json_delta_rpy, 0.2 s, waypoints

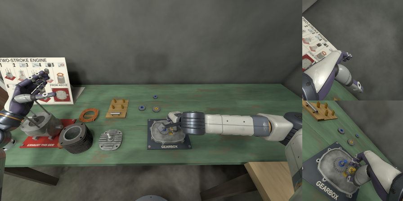R 440 -112 53, 1 -2 -100, 99 17 1, 34, tips 15 21 124, 23 69 125, 6 71 125, -10 43 56, -22 42 51. L 486 399 299, 61 -78 11, -73 -61 -31, 96, tips 15 12 123, 21 -106 124, 4 -106 125, -13 -107 122, -28 -104 102. Base. Camera 132 -1 553, 71 -1 -70, -1 -100 0

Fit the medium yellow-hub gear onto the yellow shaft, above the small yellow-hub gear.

{"right": {"position": {"x": -0.2, "y": 0.0, "z": -0.7}, "grip": 0.20, "thumb": {"thumb_x": 0.0, "thumb_y": 3.0, "thumb_z": -0.5}, "index": {"index_x": 0.0, "index_y": -2.0, "index_z": 0.0}, "middle": {"middle_x": 0.0, "middle_y": -2.5, "middle_z": -0.5}, "ring": {"ring_x": -0.2, "ring_y": 0.4, "ring_z": -0.3}, "little": {"little_x": 0.6, "little_y": -0.6, "little_z": 0.7}}, "left": {"position": {"x": -0.1, "y": 0.1, "z": 0.0}}, "base": {"forward": 0.0, "left": -0.1, "turn_left": 0.0}}
